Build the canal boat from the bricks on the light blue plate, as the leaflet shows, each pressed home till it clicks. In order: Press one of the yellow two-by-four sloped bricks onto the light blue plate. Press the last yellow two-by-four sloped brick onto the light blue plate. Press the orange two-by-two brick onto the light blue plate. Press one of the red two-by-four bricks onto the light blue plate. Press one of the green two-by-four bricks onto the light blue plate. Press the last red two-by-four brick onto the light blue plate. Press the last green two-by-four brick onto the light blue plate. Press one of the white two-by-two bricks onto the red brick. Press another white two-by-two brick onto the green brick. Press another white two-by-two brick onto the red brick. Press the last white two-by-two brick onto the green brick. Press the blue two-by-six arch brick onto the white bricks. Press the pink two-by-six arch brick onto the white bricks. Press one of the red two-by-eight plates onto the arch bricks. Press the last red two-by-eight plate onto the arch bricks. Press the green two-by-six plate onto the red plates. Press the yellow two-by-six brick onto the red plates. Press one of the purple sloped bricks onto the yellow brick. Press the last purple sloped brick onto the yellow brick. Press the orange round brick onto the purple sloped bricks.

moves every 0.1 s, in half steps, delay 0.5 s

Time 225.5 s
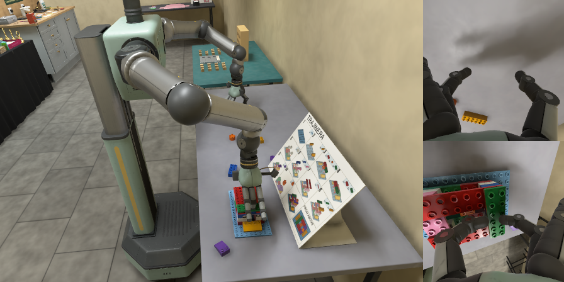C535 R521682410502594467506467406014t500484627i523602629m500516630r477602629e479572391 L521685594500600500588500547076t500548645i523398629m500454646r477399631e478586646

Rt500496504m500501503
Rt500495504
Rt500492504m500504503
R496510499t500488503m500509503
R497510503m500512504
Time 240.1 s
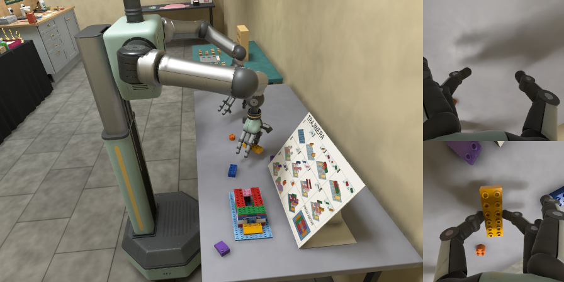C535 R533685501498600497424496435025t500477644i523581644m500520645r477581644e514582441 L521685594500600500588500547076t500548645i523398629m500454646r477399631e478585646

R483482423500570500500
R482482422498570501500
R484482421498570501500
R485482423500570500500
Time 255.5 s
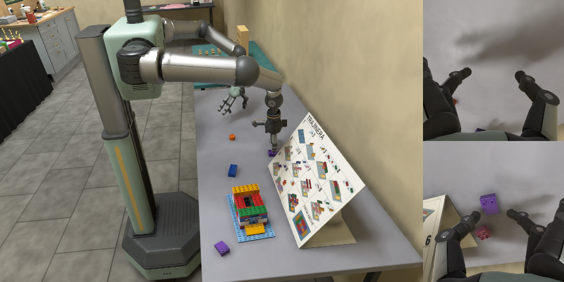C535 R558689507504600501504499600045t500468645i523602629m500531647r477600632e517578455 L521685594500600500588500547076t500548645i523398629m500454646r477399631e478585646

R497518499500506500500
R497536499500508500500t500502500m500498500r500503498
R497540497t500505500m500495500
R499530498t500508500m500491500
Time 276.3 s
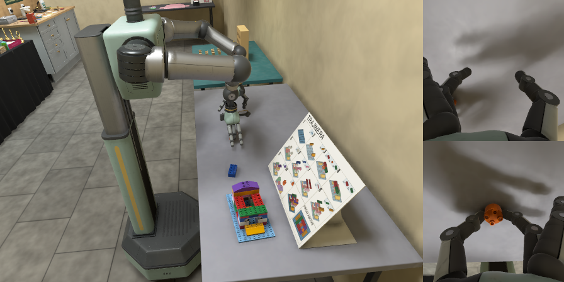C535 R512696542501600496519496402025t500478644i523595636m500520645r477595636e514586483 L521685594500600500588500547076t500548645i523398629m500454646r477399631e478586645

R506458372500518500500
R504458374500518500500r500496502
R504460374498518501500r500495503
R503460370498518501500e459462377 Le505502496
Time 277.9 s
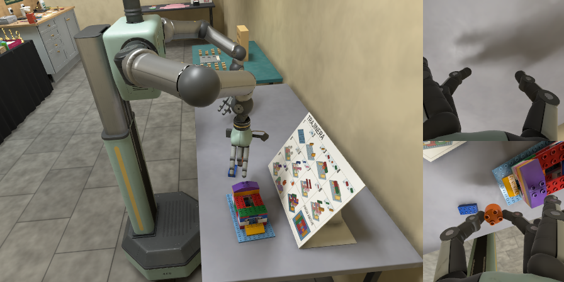C535 R517664445499600497473497404025t500478644i523587641m500520645r477581644e477564390 L521685594500600500588500547076t500548645i523398629m500454646r477399631e478586646

R498500501
hold
hold
hold
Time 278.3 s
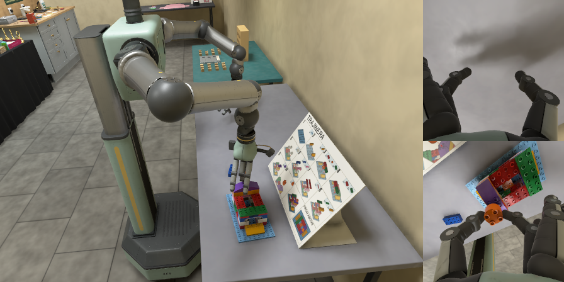C535 R518665429499600497465497406025t500478644i523587641m500520645r477581644e469566385 L521685593500600500588500547076t500548645i523398629m500454646r477399631e478586646

hold
R499498503
hold
hold
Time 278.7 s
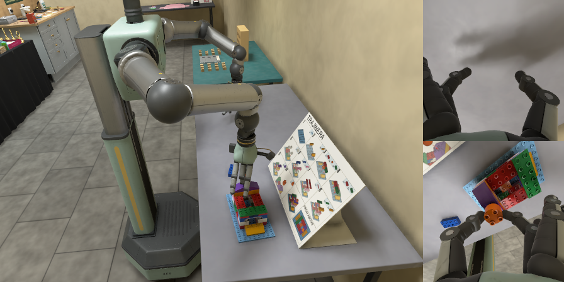C535 R518665428499600496465496406025t500478644i523587641m500520645r477581644e469566385 L521685594500600500588500547076t500548645i523398629m500454646r477399631e478586646

hold
R499506503
R497512505
R497510505
R499504503
R498502501
R498500501
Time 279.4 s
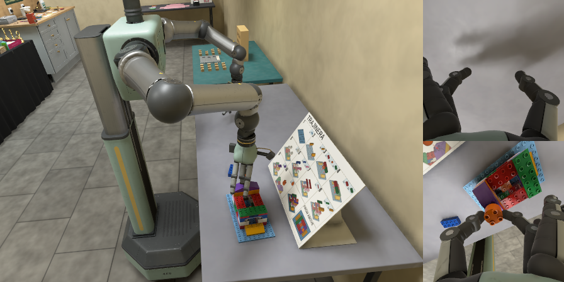C535 R518665429499600496465496406025t500478644i523587641m500520645r477581644e469566386 L521685594500600500588500547076t500548645i523398629m500454646r477399631e478586646

hold
hold
R498500501
R498502501
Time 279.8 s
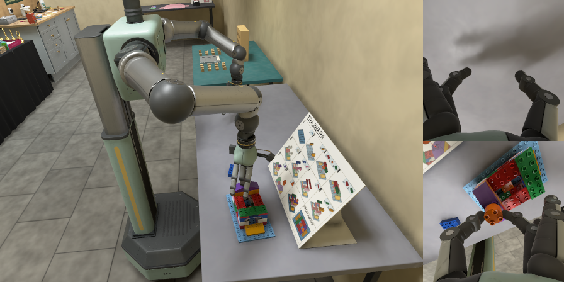C535 R518668429499600496465496407025t500478644i523587641m500520645r477581644e470567386 L521685594500600500588500547076t500548645i523398629m500454646r477399631e478586646

R498504501
R498506501
R496512499
R493516498e505498503
R493518498
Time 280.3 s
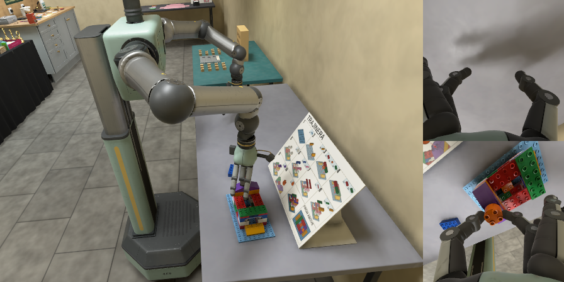C535 R518668429499600496465496406025t500478644i523587641m500520645r477581644e470567386 L521685594500600500588500547076t500548645i523398629m500454646r477399631e478586646

R493518498
R491518499501500502500
hold
R491516497
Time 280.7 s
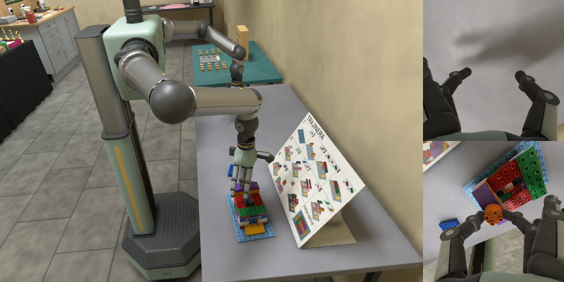C535 R518670429500600496465496406025t500478644i523587641m500520645r477581644e470567386 L521685594500600500588500547076t500548645i523398629m500454646r477399631e478586646

hold
Rt500519493m500470487
R493510498t500507498m500489497
R495504497t500499500m500499500
R495502497m500500501
R496500499t500499500m500499500
Rm500500499
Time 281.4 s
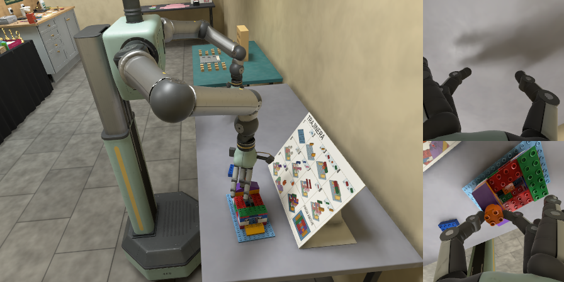C535 R518670429500600496465497406025t500479643i523587641m500521645r477581644e471567386 L521685594500600500588500547076t500548645i523398629m500454646r477399631e478586645

R497498499t500498500m500502500
Rt500494500i500505497m500507500r500507496
Rt500492501i500508494r500512493
R498498501t500493501i500508494r500513492
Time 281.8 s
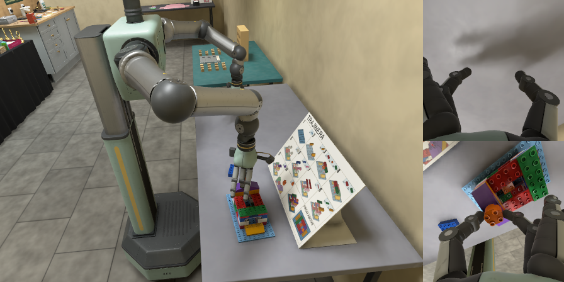C535 R518670429499600497465496406029t500476644i523587641m500523646r477581644e471567386 L521685594500600500588500547076t500548645i523398629m500454646r477399631e478586646

Rt500497501i500508494r500510493
R499492503t500498500i500508493m500502500r500506495
R499470503t500495500i500506495m500505500r500504496
R497448503t500492500i500503497m500508500r500504496
R490450514t500489500i500504496m500511500
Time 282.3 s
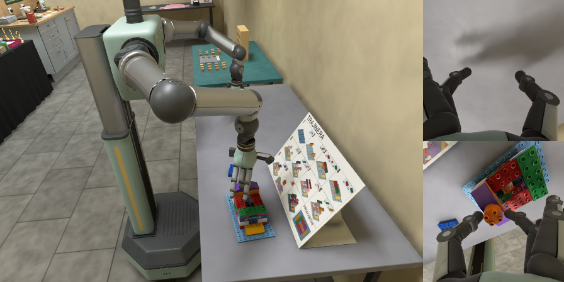C535 R518670429499600497465496406040t500470644i523592638m500529646r477590639e470567386 L521685594500600500588500547076t500548645i523398629m500454646r477399631e478586646

R482462534t500488500m500512500r500505496
R467486566t500487500i500503498m500512500
R455508593t500487500m500512500e555488532
R446522611t500487500i500504497m500512500r500504497
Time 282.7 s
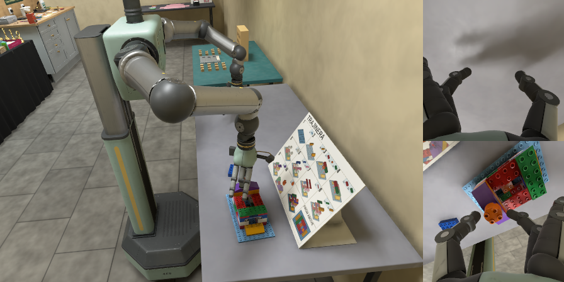C535 R518666429499600497465496406048t500466645i523599632m500532646r477595636e469566385 L521685594500600500588500547076t500548645i523398629m500454646r477399631e478586646

R443526614t500488500i500502498m500511500r500504496
R443528612t500488500m500511500r500504496
R448524602t500491500i500501499
R460518577e565510569
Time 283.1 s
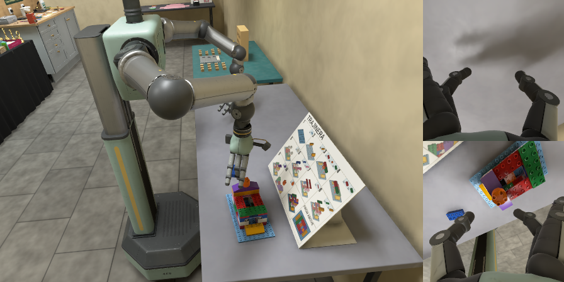C535 R513660439499600497465496406075t500453645i523600631m500546646r477597634e475563389 L521685593500600500588500547076t500548645i523398629m500454646r477399631e478586645

R475512546m500502500e541504546
R486504522
R494500506
hold
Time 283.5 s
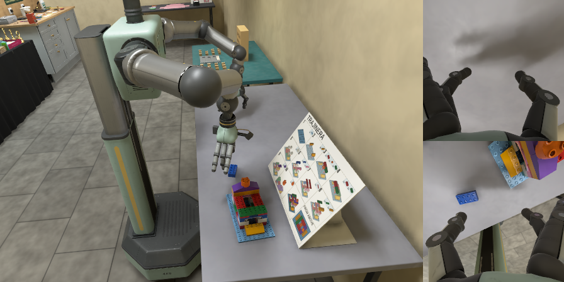C535 R501666464499600496465496406103t500439645i523601631m500560647r477601630e494565404 L521685594500600500588500547076t500548645i523398629m500454646r477399631e478586646

hold
hold
hold
hold
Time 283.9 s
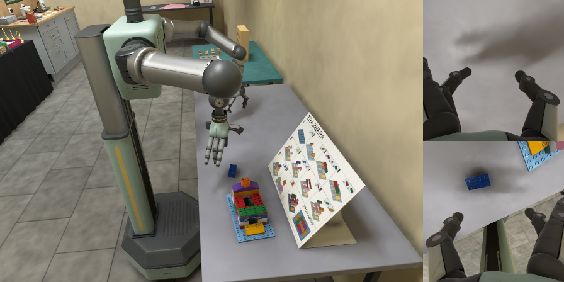C535 R497668473499600496465496406109t500436645i523602630m500563646r477602629e499565410 L521685594500600500588500547076t500548645i523398629m500454646r477399631e478585645

R499498498
hold
hold
hold
hold
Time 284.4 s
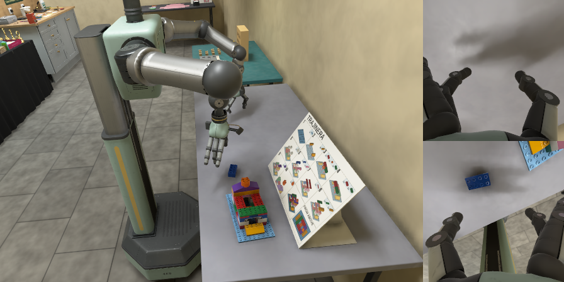C535 R497669473499600497465496406110t500435645i523602630m500563646r477602629e499565410 L521685594500600500588500547076t500548645i523398629m500454646r477399631e478585645

hold
hold
hold
hold
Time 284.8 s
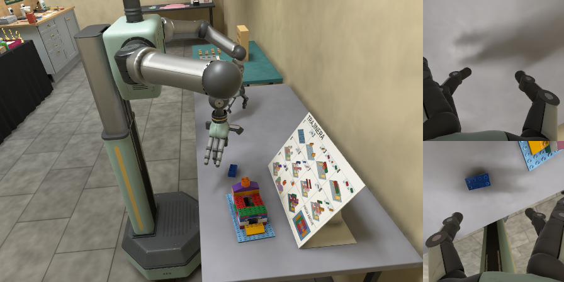C535 R497668473499600497465496406110t500435645i523602630m500563646r477602629e499565410 L521685594500600500588500547076t500548645i523398629m500454646r477399631e478585645

hold
hold
hold
hold
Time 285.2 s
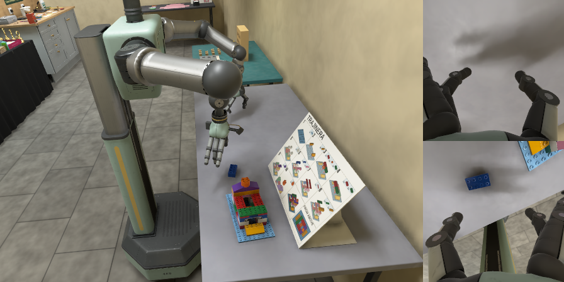C535 R497668473499600497465496406110t500435645i523602630m500563646r477602629e499565410 L521685594500600500588500547076t500548645i523398629m500454646r477399631e478585645

done
